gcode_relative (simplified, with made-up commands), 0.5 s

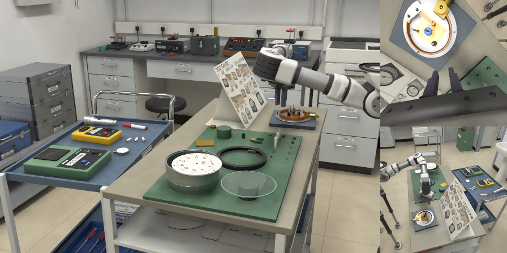R 591 -313 110, 0 -1 -100, -79 61 0, 25. Base. Camera 342 1399 632, 34 -87 -35, -93 -36 -2

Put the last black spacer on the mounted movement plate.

G91 G1 X51.1 Y97.9 Z-15.8 A-0.1 B0.3 C4.2 S24.7
